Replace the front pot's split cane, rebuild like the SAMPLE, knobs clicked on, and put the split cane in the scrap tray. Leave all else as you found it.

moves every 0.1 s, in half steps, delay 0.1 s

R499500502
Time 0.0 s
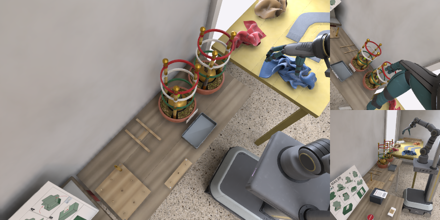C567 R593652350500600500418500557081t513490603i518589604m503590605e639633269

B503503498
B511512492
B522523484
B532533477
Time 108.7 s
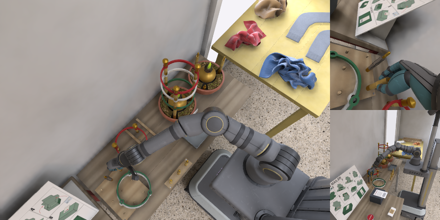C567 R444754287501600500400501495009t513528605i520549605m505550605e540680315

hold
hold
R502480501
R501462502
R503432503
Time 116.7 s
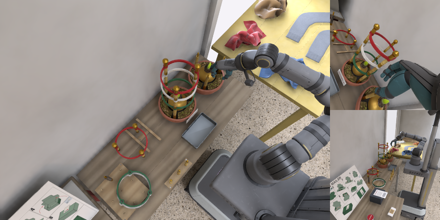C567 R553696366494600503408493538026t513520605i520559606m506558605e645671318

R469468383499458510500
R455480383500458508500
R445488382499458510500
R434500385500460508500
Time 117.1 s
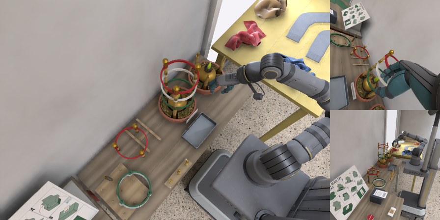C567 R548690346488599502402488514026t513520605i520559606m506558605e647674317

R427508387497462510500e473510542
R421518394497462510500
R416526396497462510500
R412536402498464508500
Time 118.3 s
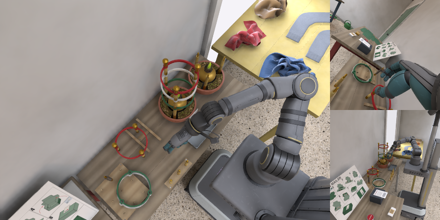C567 R504712297479597487415475454026t513520605i520559606m506558605e612669340

R411594447498474506500
R415600450498474506500
R417604455498474506500
R422610459499476504500
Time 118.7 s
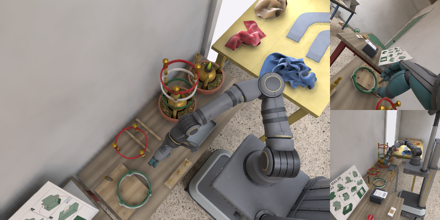C567 R489728287478596482424472441026t513520605i520559606m506558605e590677345

R430614463499480504500
R442612469499484504500
R455606476499488504500e444594479
R473590486499492502500
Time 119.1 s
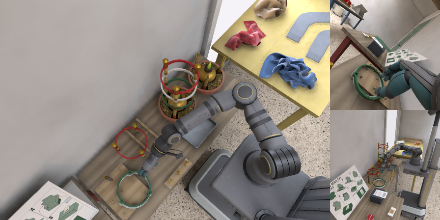C567 R477747281479595478432470433026t513520605i520559606m506558605e573693344

R486570492
R495542496500498500500
hold
R500506500
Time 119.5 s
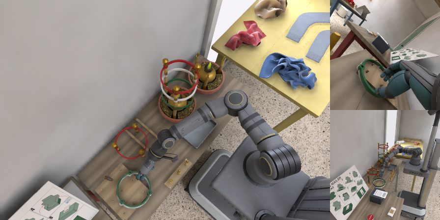C567 R474759279479595477435469431026t513520605i520559606m506558605e568703341

hold
hold
R501522502
R501544502501500502500t500503500i500497500m500497500
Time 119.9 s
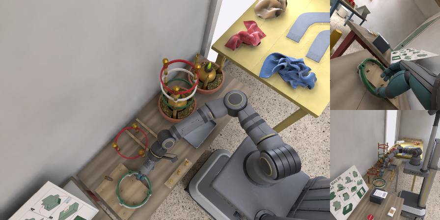C567 R474759279479595477435469431026t513520605i520559606m506558605e568704341

R501552502t500506499m500498500
R502540501t500503500m500498500
R502522501
Rt500499500
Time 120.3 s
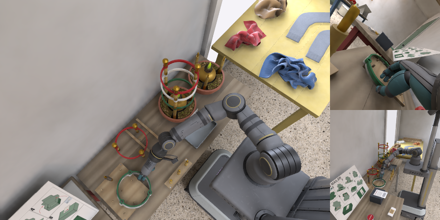C567 R474767279478595478435469431020t513524605i520556606m505556605e568708340

R499502502
Rt500504500i500496500m500497500
Rt500506500i500494500m500495500
Ri500494500m500495500
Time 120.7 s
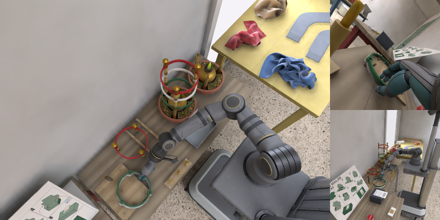C567 R474768279478595478435469431018t513524605i520554606m505555605e568709340

Rt500506500i500494500m500495500
Rt500505500i500494500m500495500
Rt500505500i500494500m500495500
Rt500501500i500497500m500495500
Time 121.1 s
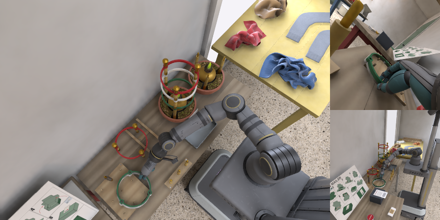C567 R474768279478595478435469431006t513530605i520548606m506549606e568709340

Rt500504498i500496498m500499499
Rt501509497i499495498m500498498
Rt501514495i499494497m499497497
Rm499496498
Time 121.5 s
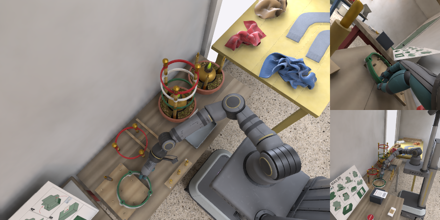C567 R474768279478595478435469431004t513530605i520546606m506548605e568709340

Rm499495498
Rt502512496
Ri498493498
hold
hold
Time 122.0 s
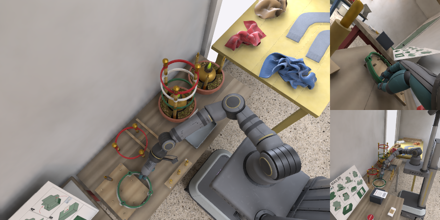C567 R474768279478595478435469431003t512532604i520547606m505548605e568709340

R502482501
R501464502500502500500
R508436509500504500500
R514418517500508500500e524442519
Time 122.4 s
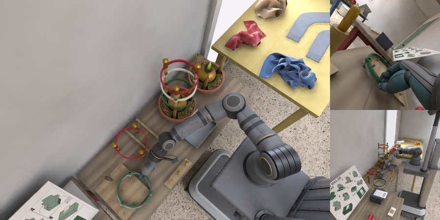C567 R474765279478595478435469431003t512532604i520547606m505548605e568707340

R526398526500514500500
R535386537498518499500
R542380543498520499500
R547380547498522499500
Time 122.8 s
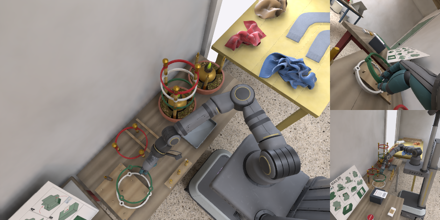C567 R477749284477595480430469436003t512532604i520547606m505548605e574694344

R548382549500524500500e584416504
R550384550500524500500e589422495
R551386552500526500500e593436489
R553386555500526500500e595442482
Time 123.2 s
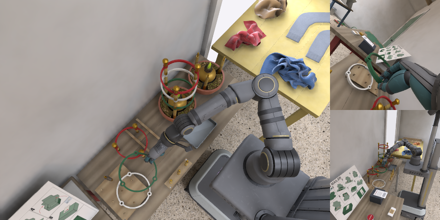C567 R486728292474595483422469446003t512532604i520547606m505548605e588678345

R554388557498528499500e594454477
R555388560498528499500e593464473
R556392564498530499500e590474470
R560394567500530500500
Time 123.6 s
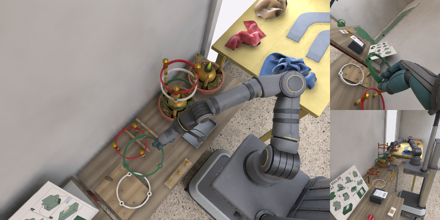C567 R495709302471595488414469460003t512532604i520546606m505548605e605668342

R561398570500530500500
R565400571500532500500
R566406575498534499500
R567410578498534499500
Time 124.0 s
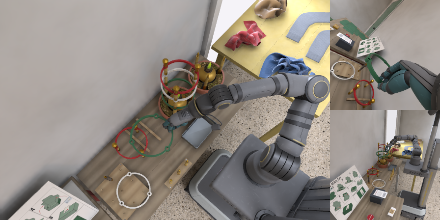C567 R505691314470595493408469477003t512532604i520546606m505548605e620665336

R570416583500534500500
R571420585500536500500
R574428590500538500500
R575434593500538500500
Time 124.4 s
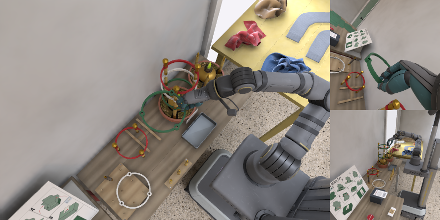C567 R517676328469595500405469497003t512532604i520546606m505548605e631664328

R576442595500538500500e537502467
R578450598500538500500
R579460600500538500500t503511496m500494497
R581468603500538500500
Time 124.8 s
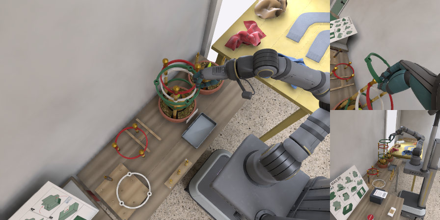C567 R530666344470595506407469519003t512532604i520546606m505548605e638664322

R580478604500538500500
R579488606500538500500
R578504606501536498500
R576520603501536498500
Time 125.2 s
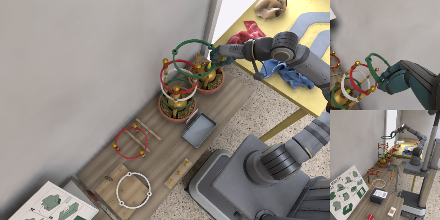C567 R544662363472595513414469540003t513531604i520546606m505548605e642663317

R571544600501534498500
R565566592500530500500e520522489
R556588581500526500500e521530494
R547604568502522501500
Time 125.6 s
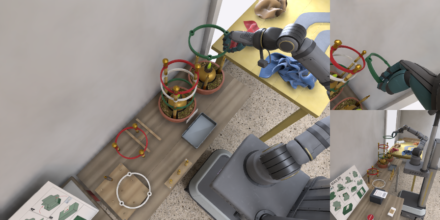C567 R557668381475595518423470556003t513531604i520547606m505548605e645665314

R536616554502518499500
R528624541500514500500
R521630529500510500500e519534493
R515632521500506500500e516536496
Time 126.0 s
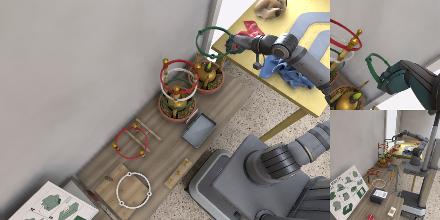C567 R565687391478595521430469565003t513531604i520547606m505548605e648670313

R508626515e513532500
R505616510500502500500e508526502
R501600504500502500500e505522504
R501584502e503520505
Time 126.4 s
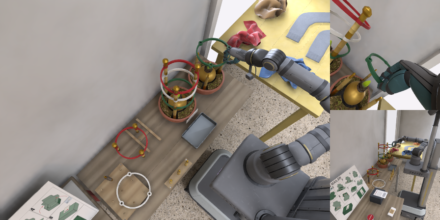C567 R567710395478595521432469567003t513531604i520547606m505548605e651676312

R499554502e501512504
Re501508502
Ri498492497m500495498
hold
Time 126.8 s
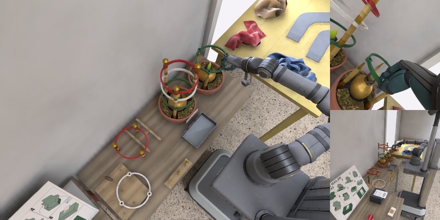C567 R567721395478595522433469567003t513531604i520547606m505548605e651679313

hold
R498508499502496501500
R498514499503492503500
R498514499503492503500
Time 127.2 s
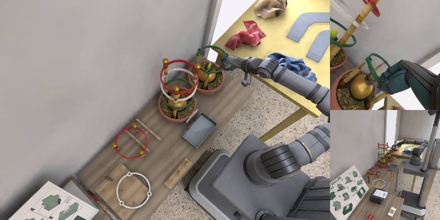C567 R567721395478595522432469567003t513531604i520546606m506548605e651679313

hold
hold
hold
R500500500
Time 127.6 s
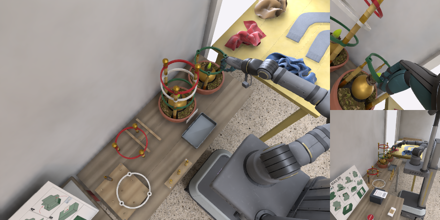C567 R567723395476594522431467564003t513531604i519546606m506548605e652682313

R502500501
R502506501
R499512502
R499518502
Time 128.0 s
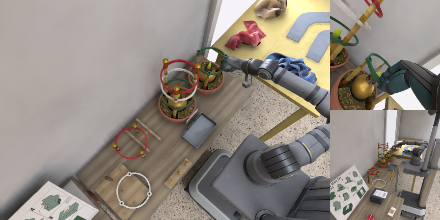C567 R567724395476594522431467564003t513531604i519546606m506548605e652682313

R498522501
R498522499
R498524499
R500524500
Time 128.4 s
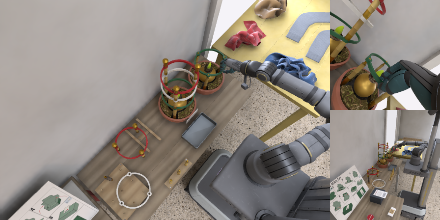C567 R567728395476594522431467564003t513531604i519546606m506548605e652683313

R500524500
hold
hold
hold
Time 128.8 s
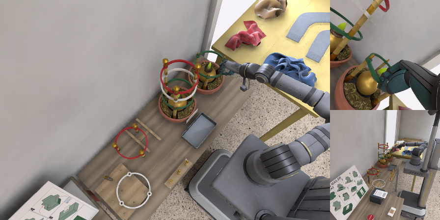C567 R567731395476594522431467564003t513531604i519546606m506548605e652684314

hold
Rt501505499i500496499m499498499
Rt499500500i500499500m500499500
R498498501t500499500i500501500m500501500
Rt500499500i499502500m500502500
Rt500498500i500503500m500503500
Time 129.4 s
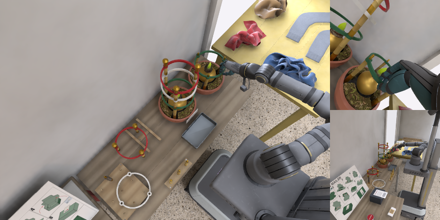C567 R567731395476594522431467564005t513530605i520547606m506548605e652684314

R499496502t500501500i500499500m500499500
R500484500500498500500t501496500i500505500m500504500
R499470496500496500500t500491500i500511500m500509500
R497450482499486498500t500490500i500512500m500510500e507508490
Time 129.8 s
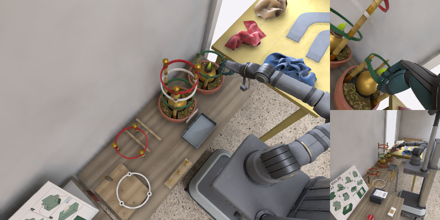C567 R567730395476594522430467564008t513529605i520549606m506550605e652684314

R495436465497476495500i500508499e507514490
R492428450496466493500e507518492
R489426438495460490500i500500499e503512497
R484432433495456490500
